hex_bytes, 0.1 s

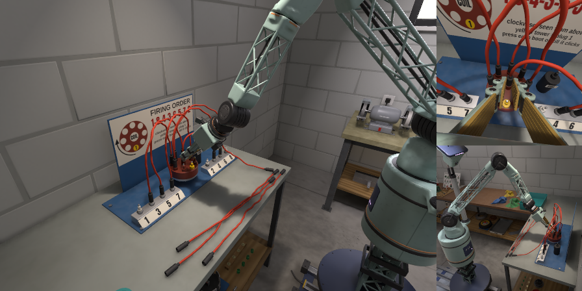R -131 517 880, -56 72 40, 58 0 81, 15. Base. Camera 661, 1 47 88, 100 -2 0

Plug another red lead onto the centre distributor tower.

800800800800800800FFF800800800
